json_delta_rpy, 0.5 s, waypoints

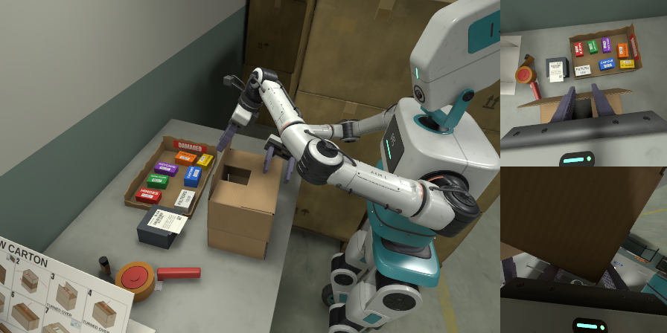R 452 -4 235, -1 100 -9, -95 -4 -32, 70. L 643 18 329, 41 2 -91, 5 -100 0, 40. Base. Camera 420 826 911, 12 -77 -62, -97 -23 10

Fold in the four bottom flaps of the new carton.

{"right": {"position": {"x": 1.5, "y": -1.4, "z": -4.5}, "rotation": {"roll": -0.8, "pitch": 0.8, "yaw": -0.4}}, "left": {"position": {"x": -62.4, "y": -3.0, "z": -37.0}, "rotation": {"roll": -0.2, "pitch": 4.2, "yaw": -0.3}, "grip": 0.31}, "base": {"forward": 0.0, "left": 0.1, "turn_left": 0.0}}
